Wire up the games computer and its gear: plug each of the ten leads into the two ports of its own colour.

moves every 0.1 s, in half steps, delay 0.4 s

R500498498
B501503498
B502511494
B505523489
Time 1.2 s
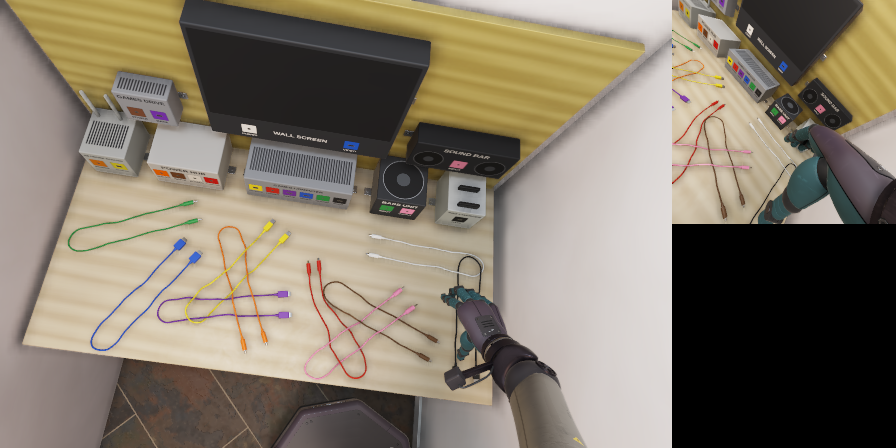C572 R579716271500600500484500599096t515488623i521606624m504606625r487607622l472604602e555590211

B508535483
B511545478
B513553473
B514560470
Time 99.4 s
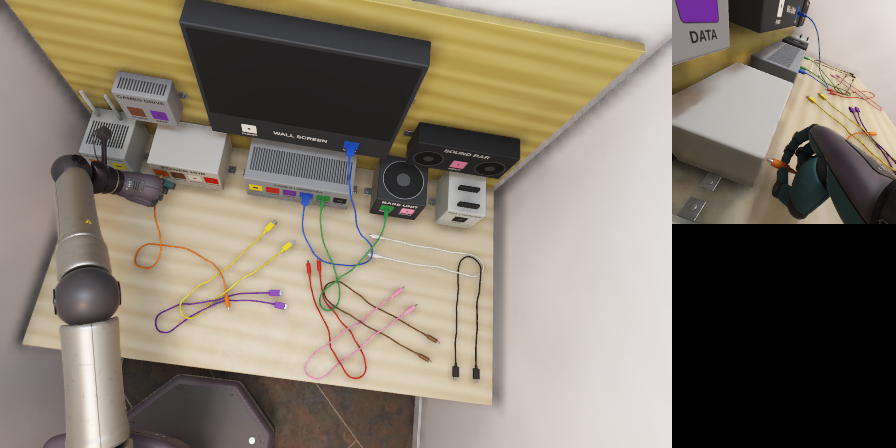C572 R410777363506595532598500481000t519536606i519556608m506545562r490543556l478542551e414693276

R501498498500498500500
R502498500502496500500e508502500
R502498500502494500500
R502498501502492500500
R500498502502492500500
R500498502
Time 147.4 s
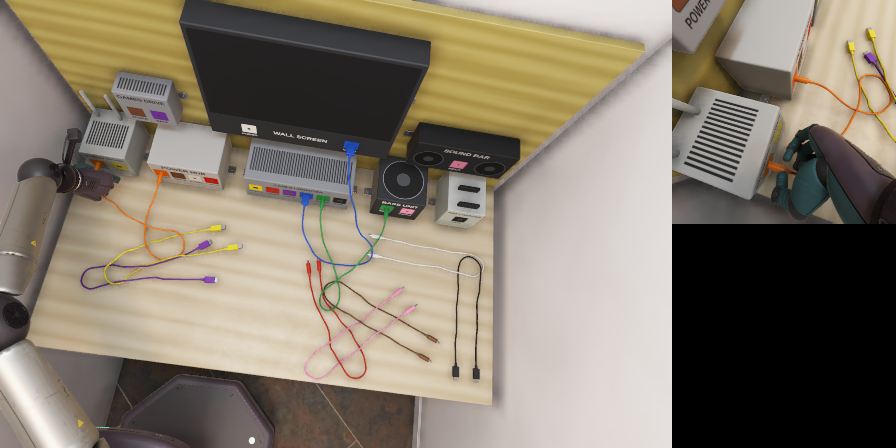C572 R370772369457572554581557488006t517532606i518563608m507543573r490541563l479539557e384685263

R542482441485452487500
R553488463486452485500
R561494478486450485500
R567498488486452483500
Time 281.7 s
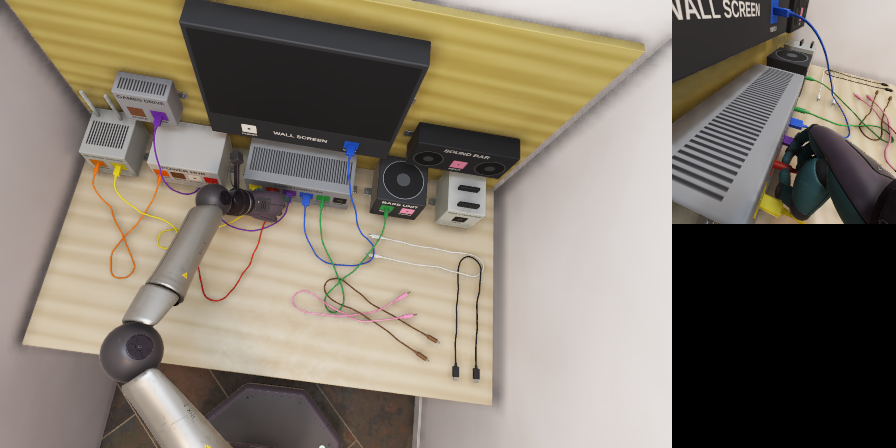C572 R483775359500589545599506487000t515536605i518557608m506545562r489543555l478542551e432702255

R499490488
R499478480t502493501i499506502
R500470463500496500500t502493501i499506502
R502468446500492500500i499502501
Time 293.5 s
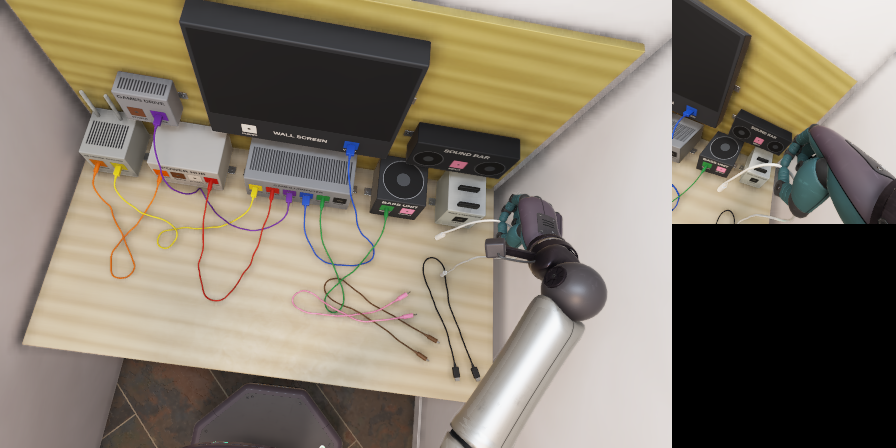C572 R590676312494597522529480594000t517538607i519551608m507545562r490543556l478542551e542656203

hold
hold
R497494497
hold
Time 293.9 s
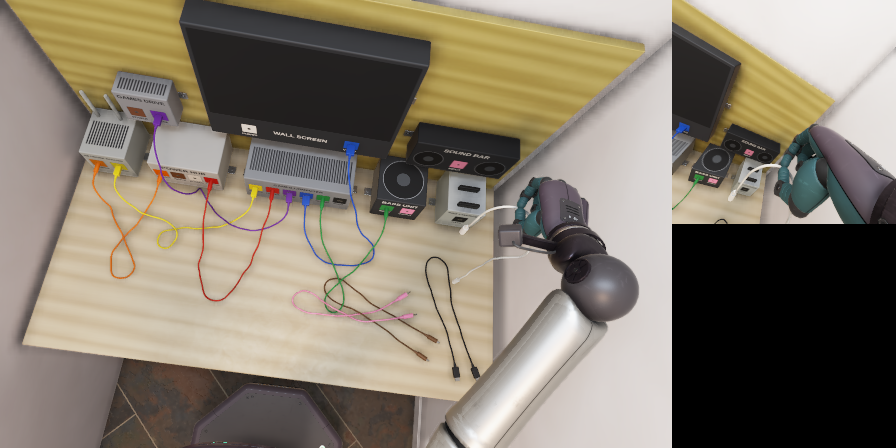C572 R588657312498597525531477592000t517538607i519551608m507545562r490543556l478542551e537654209

hold
hold
hold
hold
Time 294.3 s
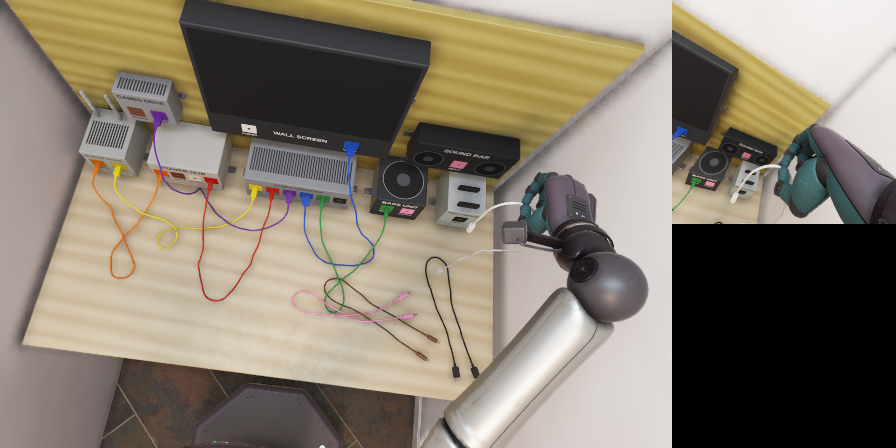C572 R588654312499597526531476592000t517538607i519551608m507545562r490543556l478542551e536654210

hold
hold
hold
hold
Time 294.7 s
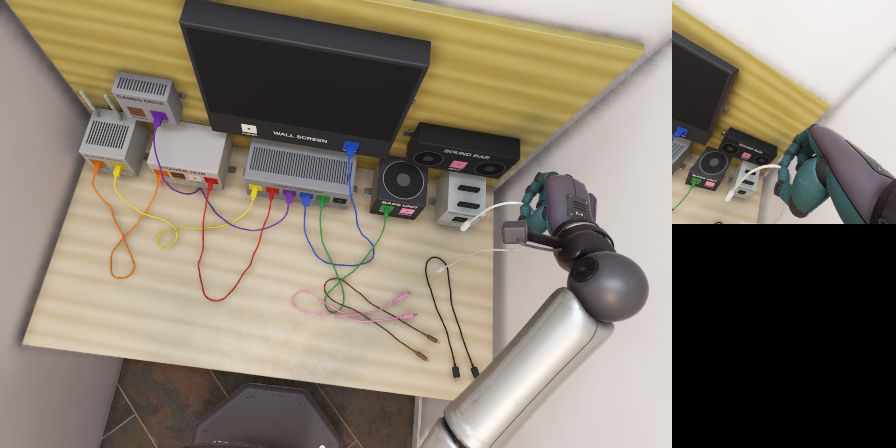C572 R588654312499597526531476592000t517538607i519551608m507545562r490543556l478542551e536654211

hold
hold
hold
hold
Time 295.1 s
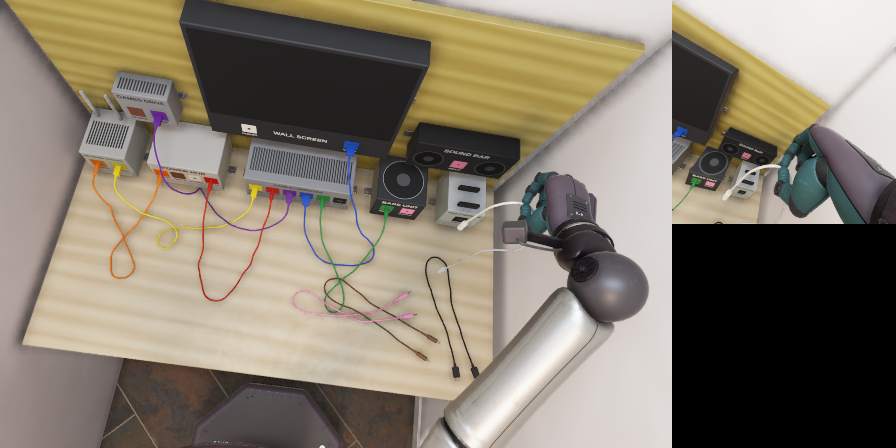C572 R588654312499597526531476592000t517538607i519551608m507545562r490543556l478542551e536654211

hold
hold
hold
hold
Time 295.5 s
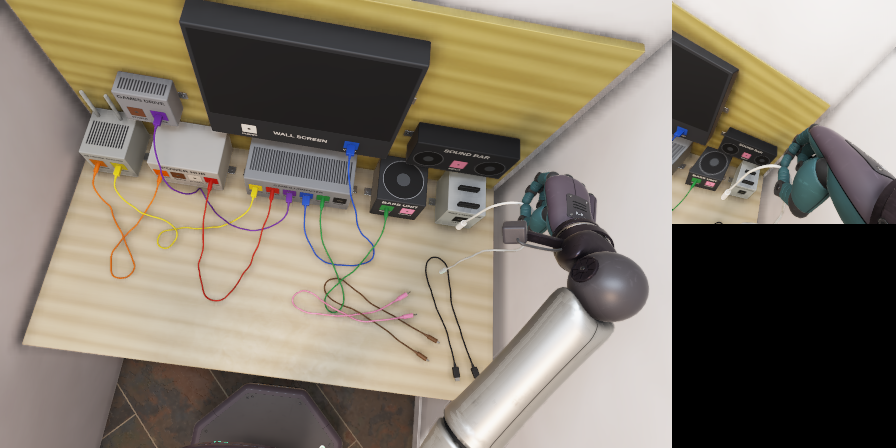C572 R588654312499597526531476592000t517538607i519551608m507545562r490543556l478542551e536654211

hold
hold
hold
hold
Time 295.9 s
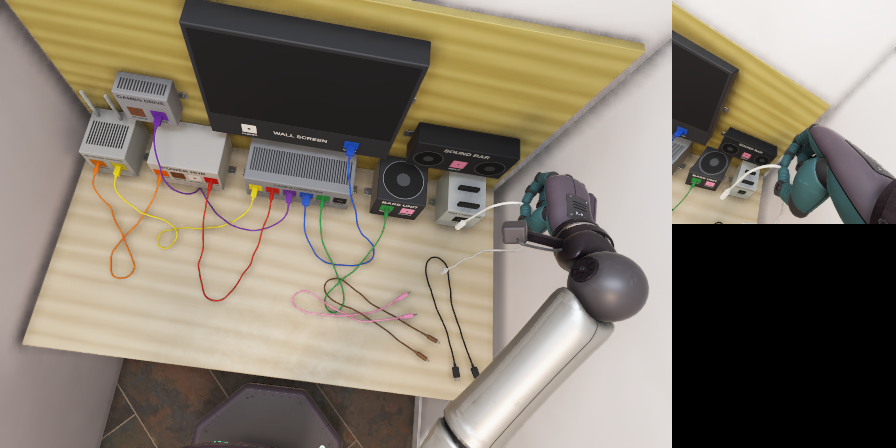C572 R588654312499597526531476592000t517538607i519551608m507545562r490543556l478542551e536654211

R496498499
R491500498
R482500500498502502500
R473500500e495494489
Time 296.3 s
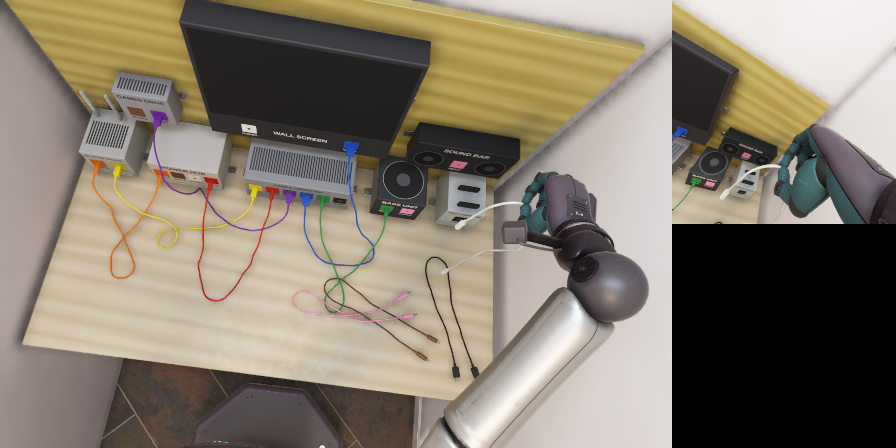C572 R588654312499597526531476592000t517538607i519551608m507545562r490543556l478542551e536654211

R462500503499502504500
R451500503497502505500
R440500506497502505500
R428500506495502507500
R414502509495502507500
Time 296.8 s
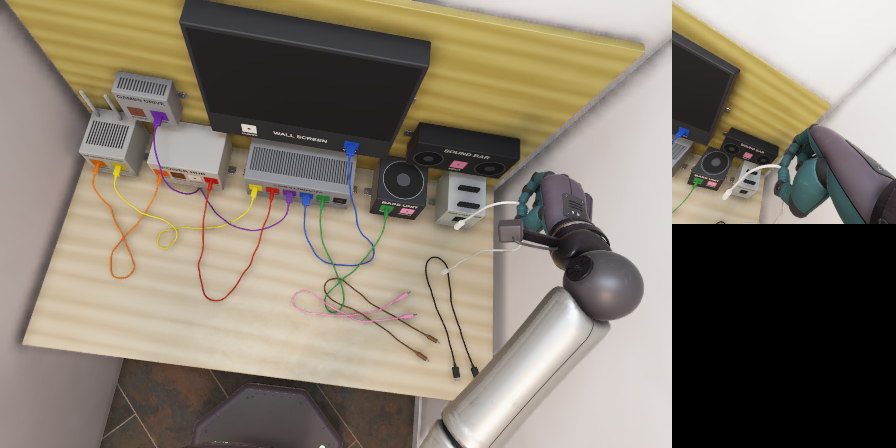C572 R586654312498597526532476592000t517538607i519551608m507545562r490543556l478542551e536653210

R402502510496502509500
R390504511494502512500
R378504513495504513500
R368504514493504514500
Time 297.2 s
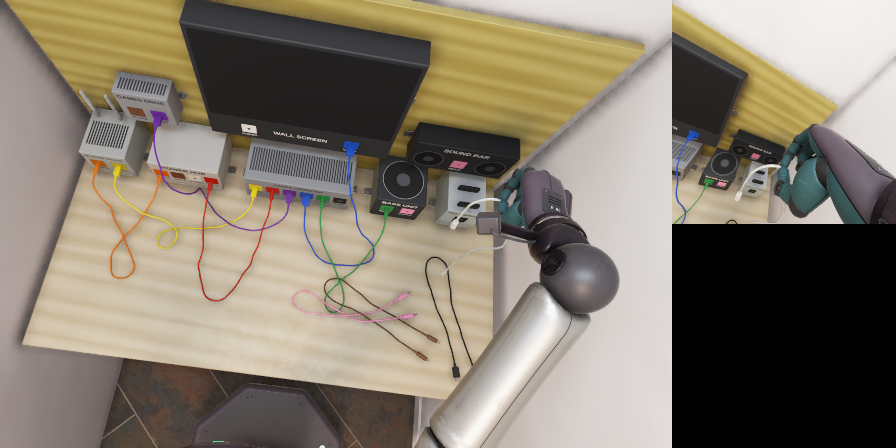C572 R578654313496597524533479592000t517538607i519551608m507545562r490543556l478542551e533651207

R360504516493504514500e448470489
R354504515493504514500e449474491
R352506515493504516500e452476495
R352506515493506516500e451480499
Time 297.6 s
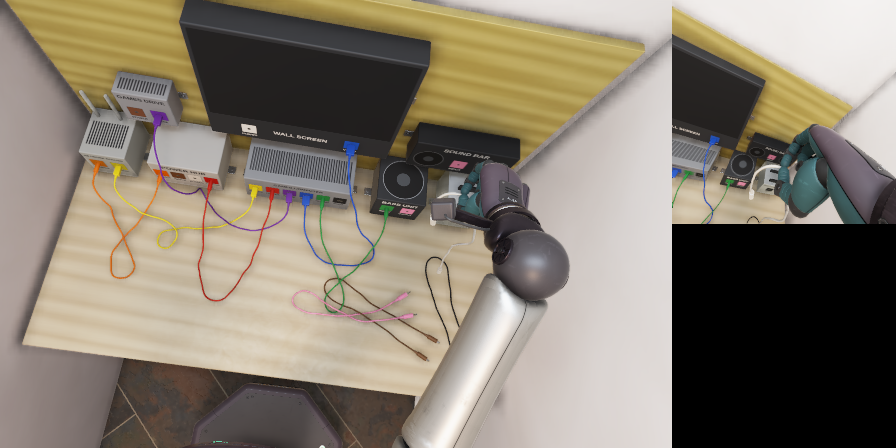C572 R561655315490597521536483592000t517538607i519551608m507545562r490543556l478542551e526645203

R352506515493506516500e452482505
R354510515493506516500e457486508
R357514512493506514500e461490509
R366524508491504514500
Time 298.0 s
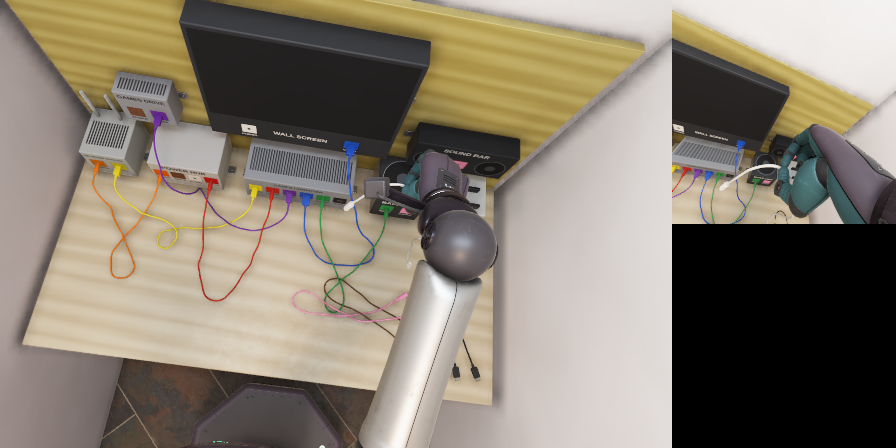C572 R538656318483597518539490591000t517538607i519551608m507545562r490543556l478542551e517641202

R378532503491502514500
R390542496489500513500
R403552487489498513500
R415562476486496511500
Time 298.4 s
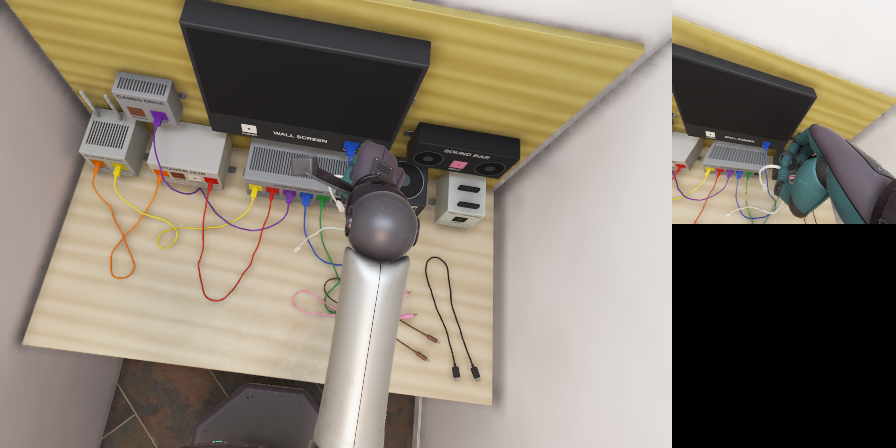C572 R515658321476596515543497590000t517538607i519551608m507545562r490543556l478542551e510638203

R427570467486494509500
R441578458483490508500
R454586449483488506500
R465596438481484504500e491492471
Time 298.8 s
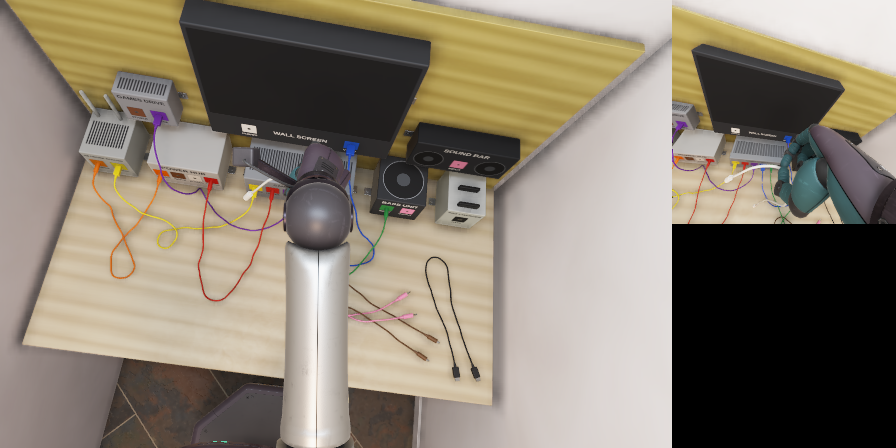C572 R496664321469595510544505590000t517538607i519551608m507545562r490543556l478542551e506637204

R476604430480482502500t501510494i502490493e492492467
R488610419480478502500t501509495i502491494
R496614413480476501500
R504614409481474498500
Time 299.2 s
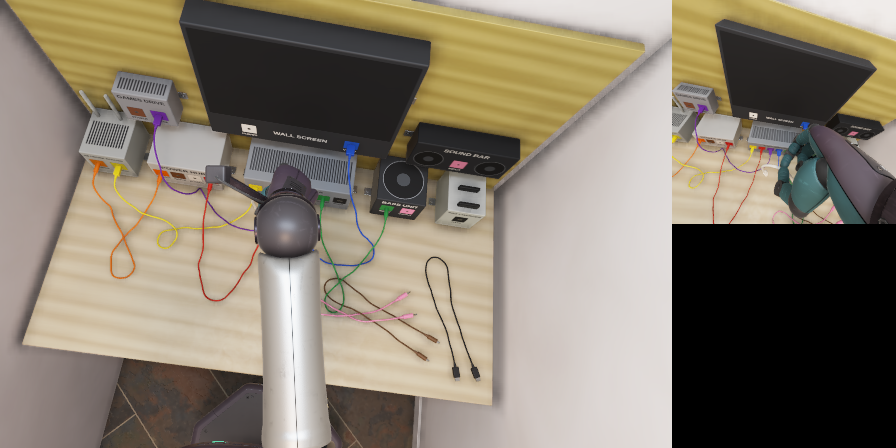C572 R485676315464593500539515591000t517538607i519551608m507545562r490543556l478542551e503636201

R508614410485472497500
R517612412489470496500
R524612415493470495500
R531610421499470494500e491498477
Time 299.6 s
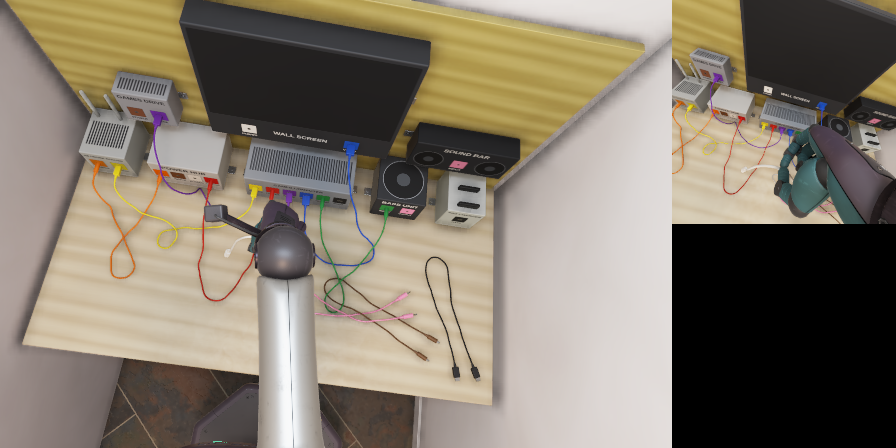C572 R482694303464592486529525592000t517538607i519551608m507545562r490543556l478542551e501634195

R537612428505470493500e508502482
R547610436508470492500
R555610442513470493500
R563608451517472494500
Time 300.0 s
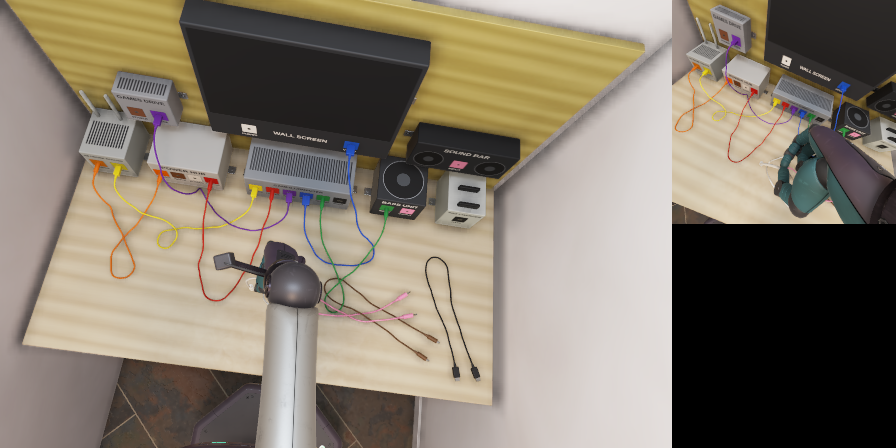C572 R484712288469591474514532594000t517538607i519551608m507545562r490543556l478542551e497633190

R568606458520472496500t501511494i502489493
R576604466522474497500t501510494i502490493
R582600473522476499500t501511494i502489493
R585598478522478499500t501513492i502488491
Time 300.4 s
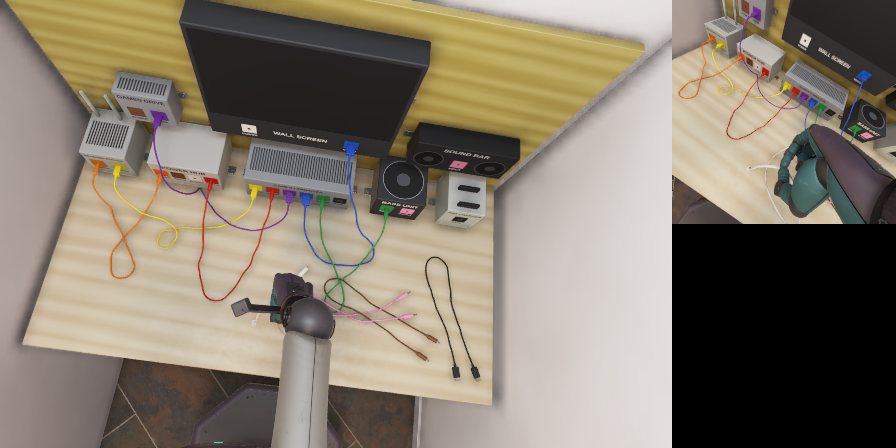C572 R491730278477593472500529596000t517538607i519551608m507545562r490543556l478542551e500634187

R588594482522480499500t502515491i503486490
R588590482521482501500t502517489i503485488
R589586484519484502500t502515491i503486490
R587582486515486503500t502514492i503487491
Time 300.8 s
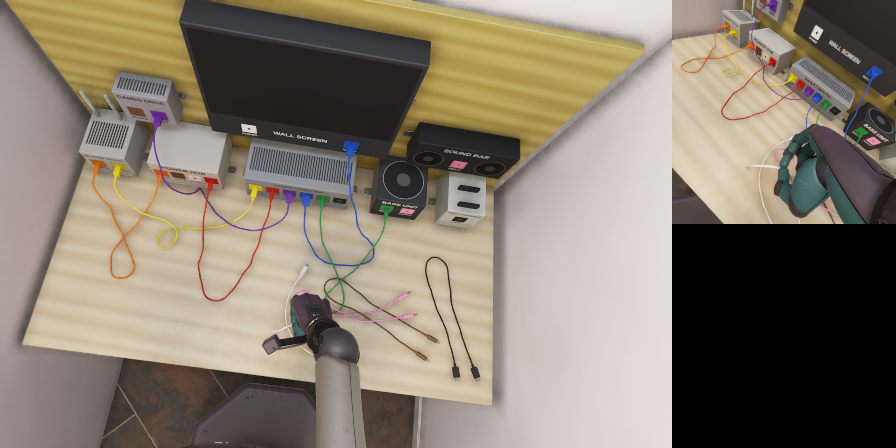C572 R502747272482596480486518597000t518538607i520551608m507545562r490543556l478542551e519640186

R585578487511490502500t501509495i502491494
R583572487508492500500
R577568489506492501500
R572560490504494501500
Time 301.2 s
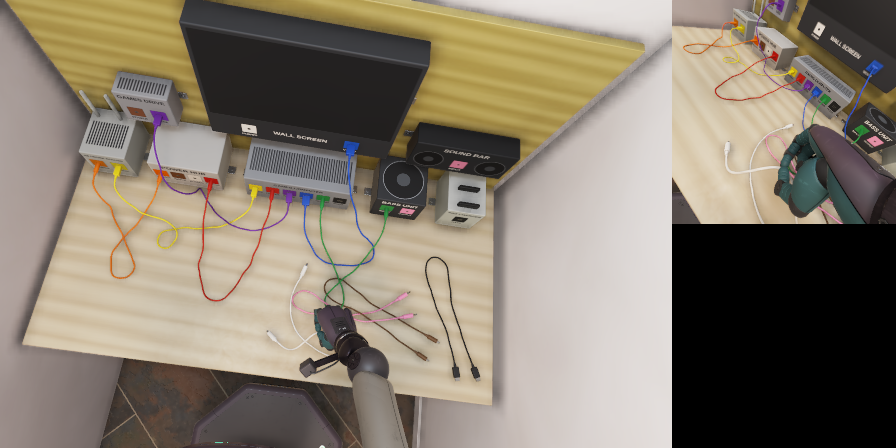C572 R517762270483598489475506597000t517539607i519551608m507545562r490543556l478542551e541654182

R566556491502494502500
R559548491502496502500
R552544492
R544536494502498500500
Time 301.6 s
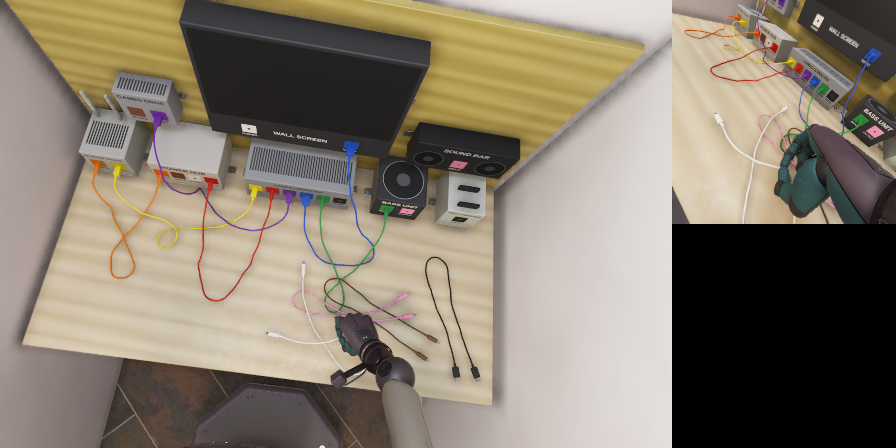C572 R530774268482598494470501595000t517538607i519551608m507545562r490543556l478542551e554669178

R537530494500498500500
R530524495500498500500
R524518497
R516514496
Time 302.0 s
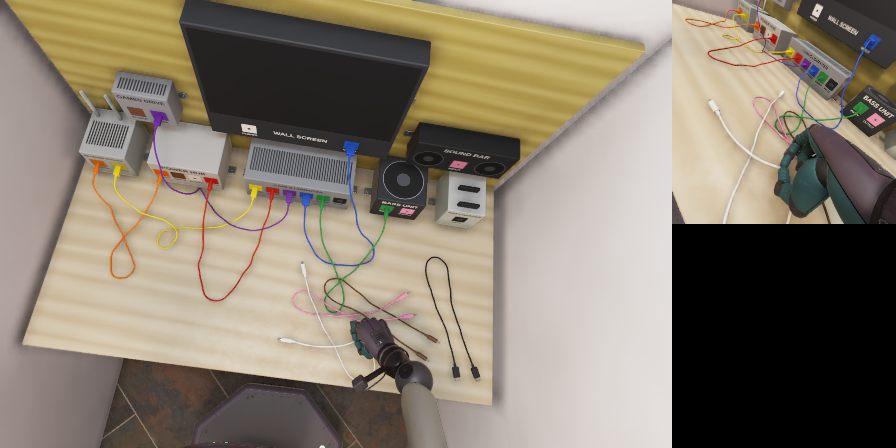C572 R540783267481598495467499594000t517538607i519551608m507545562r490543556l478542551e560679175

R510508498
hold
hold
hold
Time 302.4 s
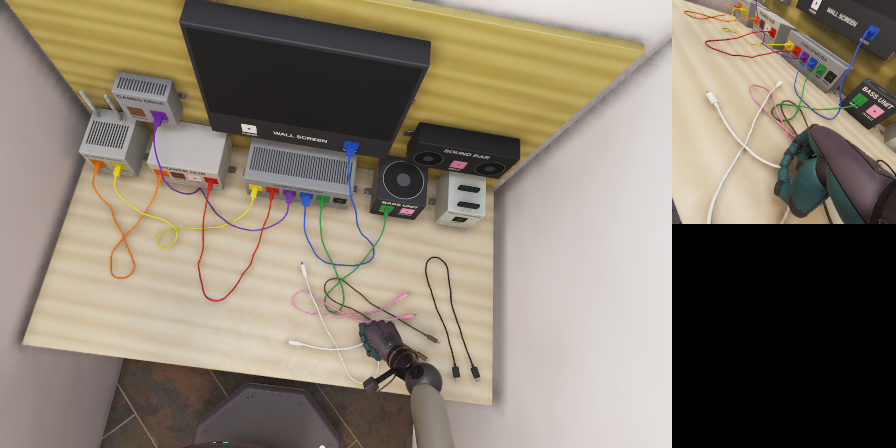C572 R546787266481598495466498594000t517538607i519551608m507545562r490543556l478542551e563684174

hold
hold
R498500500
hold
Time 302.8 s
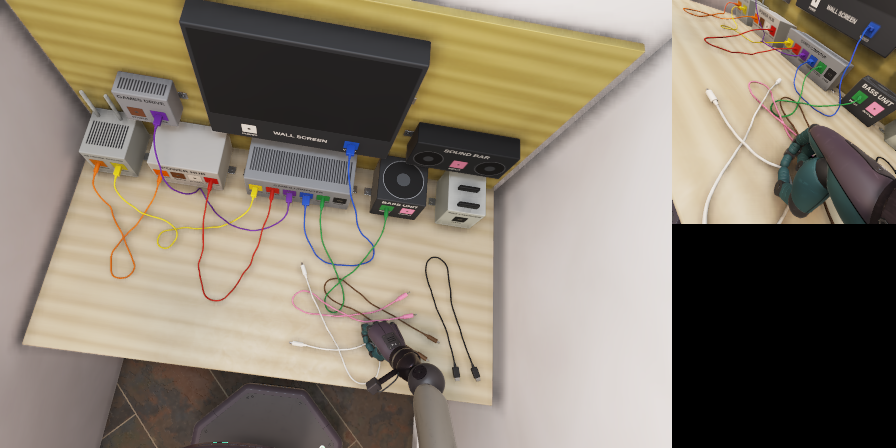C572 R547788266481598495466498594000t517538607i519551608m507545562r490543556l478542551e563686174

hold
Rt501508496i502493495m500500501r500499501
Rt500501498i500501498m500500504r500498504l501498502
Rt500493501i498510499m500499506r500498507l501498505
Rt499490500i496513499m500498508r500498508l501498507
Rt500490501i497512500m500499508r500500504l500499506
Rt500495499i499506500r500500502
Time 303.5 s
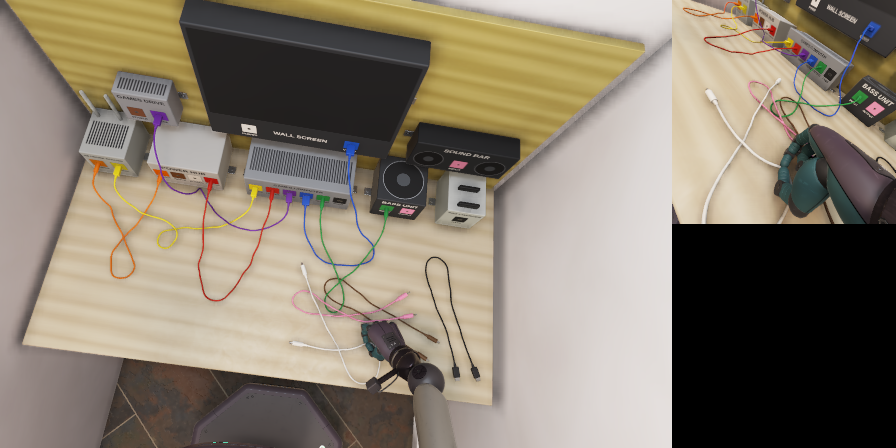C572 R547788266481598495466499594000t518538607i520552608m507545563r490543556l478542551e563686174

Rt500499500r500500502
hold
Ri500499500
hold
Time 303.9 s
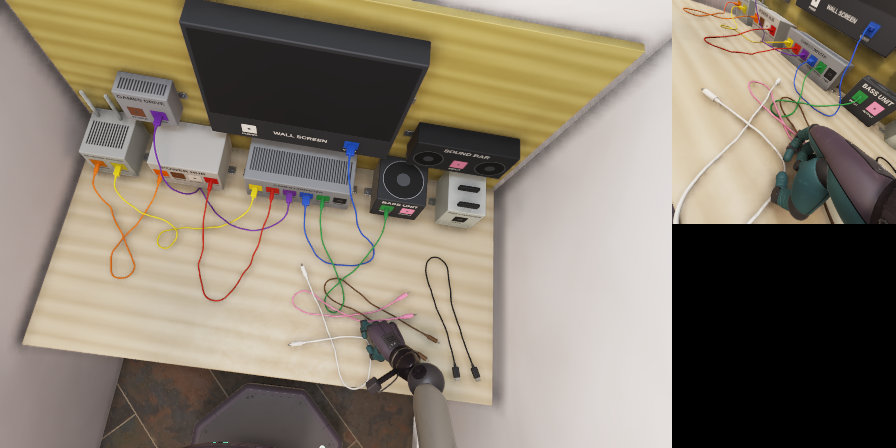C572 R547788266481598495466499594008t518530607i518564607m507543571r490541564l479539558e563686174

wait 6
R498492498
R498478498
R500464498500502502500
R500450500499504504500
R494442499498510509500
R481432498495518513500e477462481
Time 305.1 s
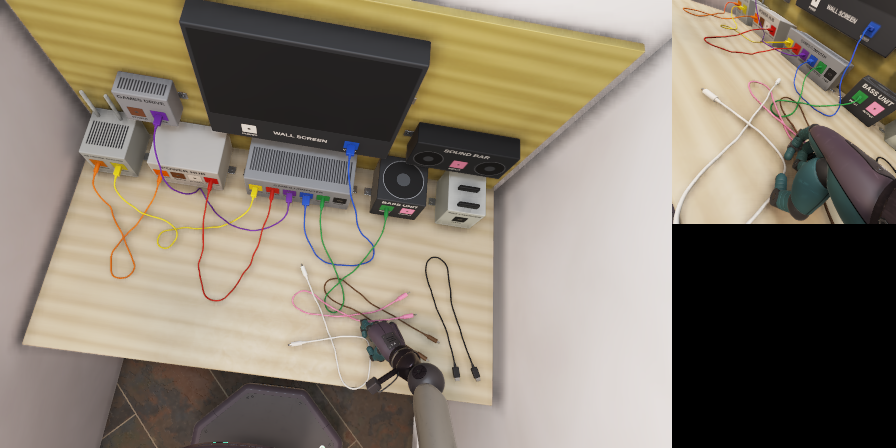C572 R547788266481598495466499594010t518529607i518565607m507543574r490540566l479539559e563686174

R458432495494526518500e470454478
R429440494493530522500e466450479
R399458490495532524500t500502499i500499500e466452485
R383476490496532526500t500507497i501494498m500500498r500500498l500501499
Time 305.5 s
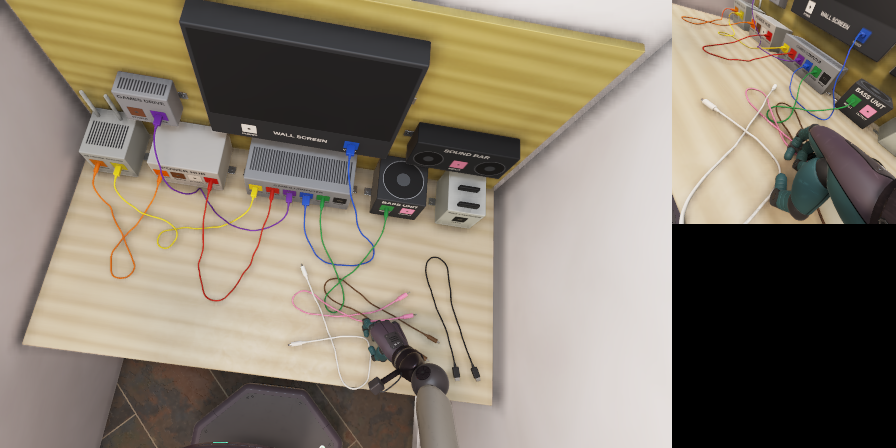C572 R547782266479598495468498595010t518529607i518565607m507543574r490540566l479539559e561682173

R376494487498532525500t500503499i500498500m499500500r499500500l501500500
R378512487498532525500t500508497i501493497m500500498r500500498l500500498
R395528489498532525500t500499500i500499500m500500501r500500501l500500501
R422540491499530523500t501503499i501495499m500500499r500500499l500500499
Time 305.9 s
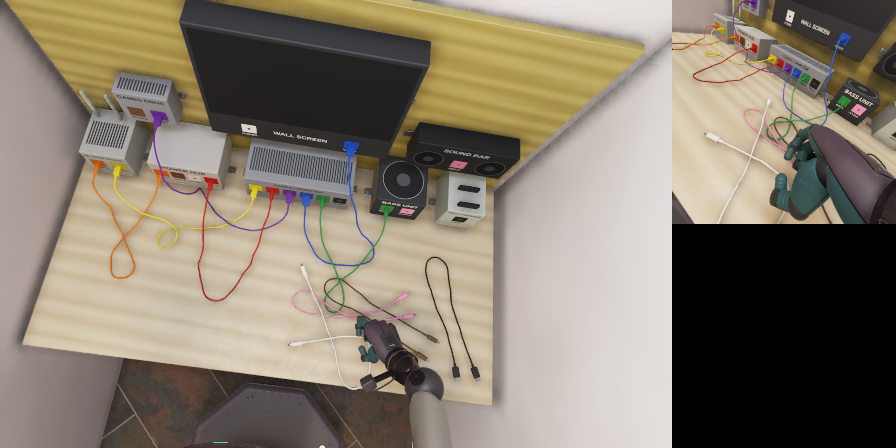C572 R538772266468595495483499599010t518529607i518565607m507543574r490540566l479539559e556674169

R452544495501526520500t500496502i499503502m500500502r500500502l500500501
R476542495502520516500
R489532496500512510500
R498520498
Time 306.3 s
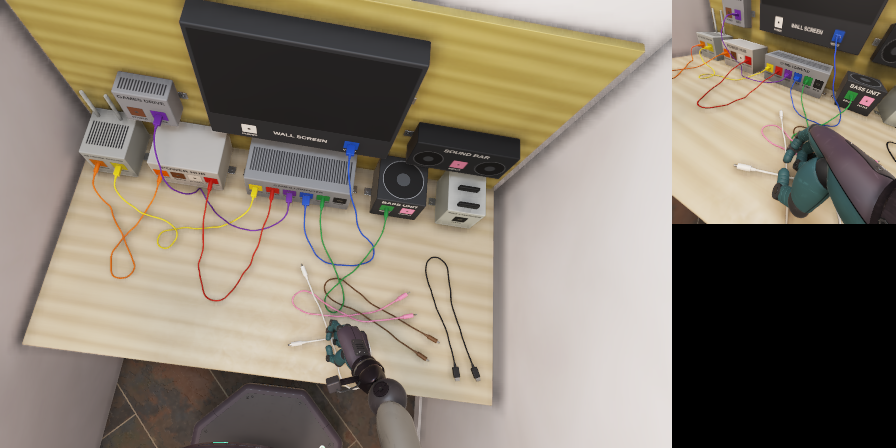C572 R518772264455589501501499600000t518536604i519559605m506543572r490540564l479539558e554671169

hold
R500502500
hold
hold
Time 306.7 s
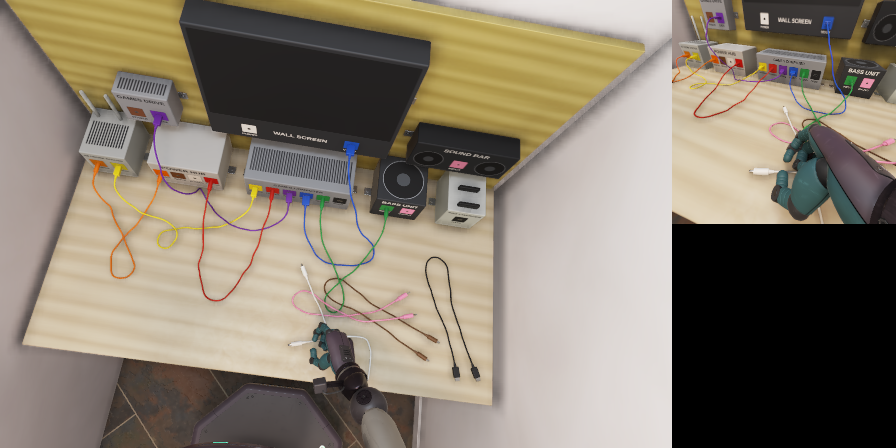C572 R512779263447584507513500599005t518532606i518562607m507543574r490540566l478539559e559679169

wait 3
R494504501500494500500
R488508503500488500500
R481512504500480500500
R477514505500474500500
R473516506500470500500
